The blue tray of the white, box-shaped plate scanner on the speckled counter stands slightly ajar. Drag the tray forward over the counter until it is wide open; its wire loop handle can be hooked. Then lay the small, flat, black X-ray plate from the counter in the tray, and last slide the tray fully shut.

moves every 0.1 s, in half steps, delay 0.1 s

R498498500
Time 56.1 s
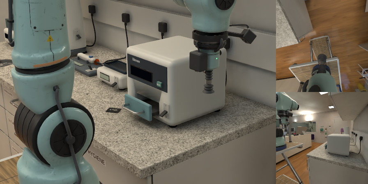C520 R534582475500600500561500420040e461481445

R494502509
R486508523502500498500
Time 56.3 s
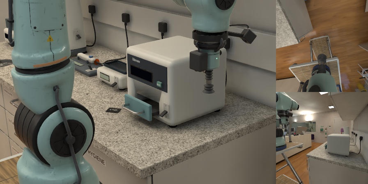C520 R534582476500600500561500420040e461481445

R479516547
R469524571503500495500
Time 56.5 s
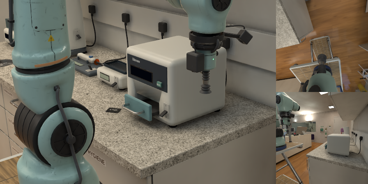C520 R531585483501600501561500420040e462481446

R460530587505500495500
R457532592505500495500
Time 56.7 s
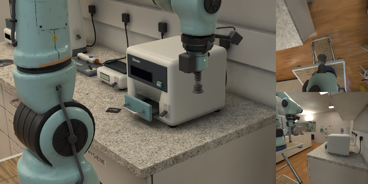C520 R527588493503600502560500420040e463481448

R459534593505500495500
R459534593505500495500
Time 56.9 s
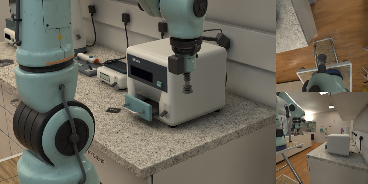C520 R523591500505600503560500420040e466482452

R457532594505500495500
R457532594505500495500
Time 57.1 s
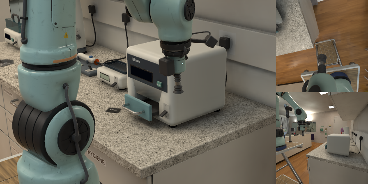C520 R518596513507600505560500420040e468482457

R459534593505500495500
R459534593505500495500
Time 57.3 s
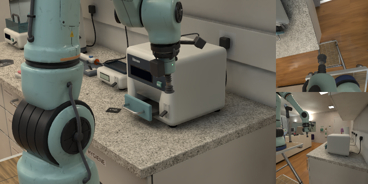C520 R514599521509599506560500420040e471484463

R459532593505498493500
R459532592505498493500
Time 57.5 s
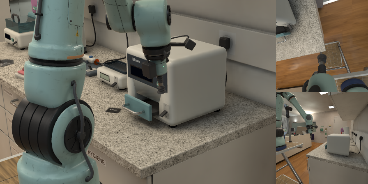C520 R510603532511599507561499421040e473486470

R459532592507500495500
R459532593505500495500
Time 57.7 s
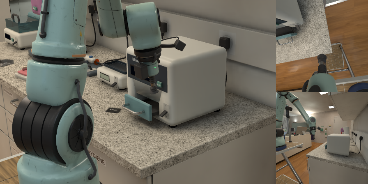C520 R504608545513599510561500420040e474488478

R459532593505500495500
R459534593505500495500
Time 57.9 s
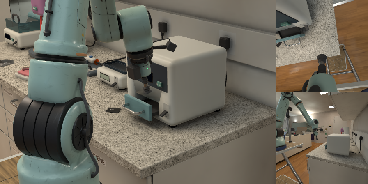C520 R501611553515598511561499420040e474492487

R459532593505500495500
R459532592505500495500
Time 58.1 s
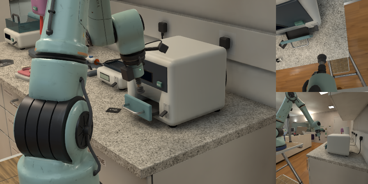C520 R495616566517598512560499420040e472496495

R461530585505500495500
R466526576505500495500
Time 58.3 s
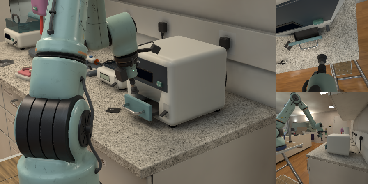C520 R492618573518597513560499420040e469500503

R475520558505500495500
R483512538
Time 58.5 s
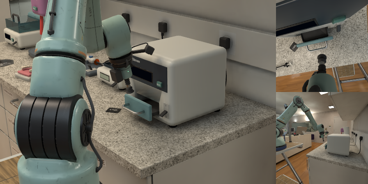C520 R489621580520597515560499420040e467504508

R491504518
R497500505
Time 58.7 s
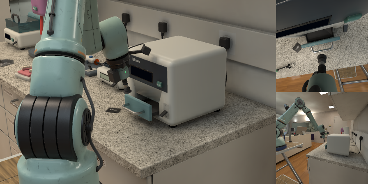C520 R488622582521597515560500420040e466505510

hold
hold
hold
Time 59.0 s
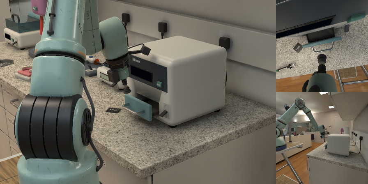C520 R488622583520597515560500420040e466505510

hold
R497496496
hold
R499496496
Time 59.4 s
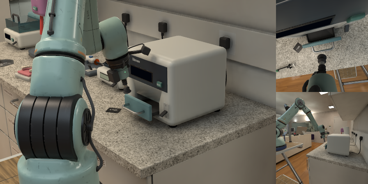C520 R488622582520597515560500420040e466505510

hold
hold
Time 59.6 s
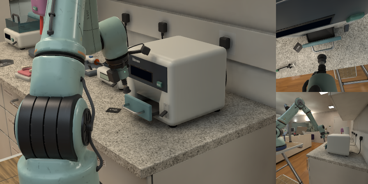C520 R488622582520597515560500420040e466505510

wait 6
R504512501
R509530504
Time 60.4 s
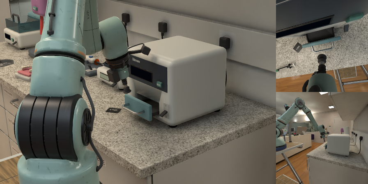C520 R488622582520597515560500420040e466506511

R511542506
R513548506502498500500
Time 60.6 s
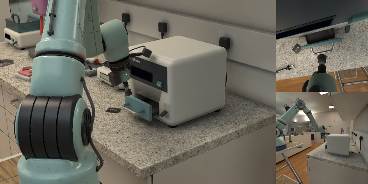C520 R489626583520597515560500420040e466509514

R511542504
R507530503
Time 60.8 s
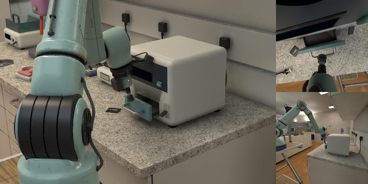C520 R491632584520597516561500421040e466512517

R502522502
R497516496
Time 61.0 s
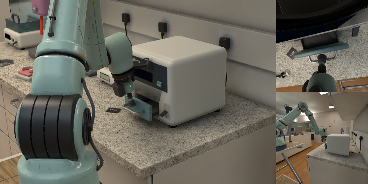C520 R491635585520597516561500421040e465513519

R489508488
R476502480e483494495
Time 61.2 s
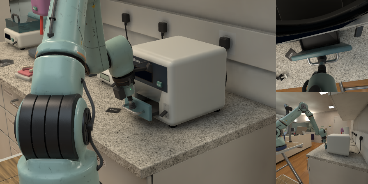C520 R491637584520597516561500421040e464514519

R464498472
R455498466
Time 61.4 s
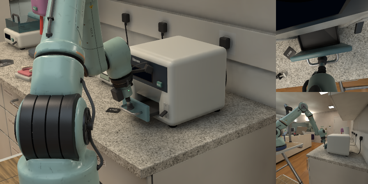C520 R488637582520597516561501421040e461512518

R450500463
R450500463
